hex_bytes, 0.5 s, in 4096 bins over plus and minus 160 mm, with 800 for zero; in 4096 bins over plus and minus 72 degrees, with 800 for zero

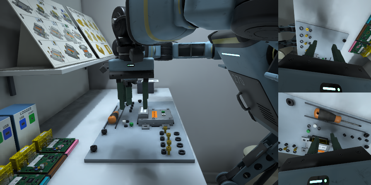R -57 212 766, 0 100 1, -41 -1 91, 38. L -20 151 502, 0 100 0, -100 0 6, 50. Base. Camera 308, -1 23 97, 100 4 0

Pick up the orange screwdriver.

8FF9DD85C802802349A7F7F080A8348008008008B8800800800
